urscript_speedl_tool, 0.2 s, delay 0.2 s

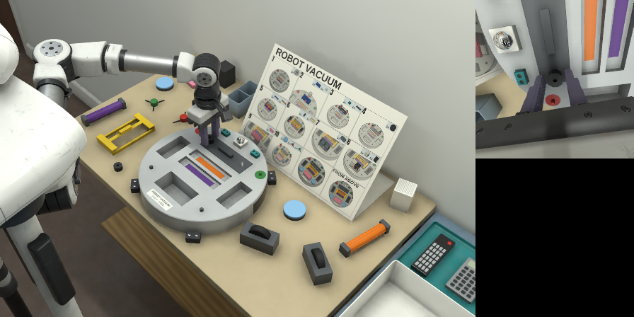R -79 1026 1079, 0 100 0, -65 0 -76, 32. Base. Camera 1906, 0 72 70, 100 0 0

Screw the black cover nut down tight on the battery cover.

speedl(in_tool([0.000, 0.000, 0.000, 0.01, 0.01, -2.11]), a=5)
rq_move(180)
set_base([0.000, 0.000, 0.00])
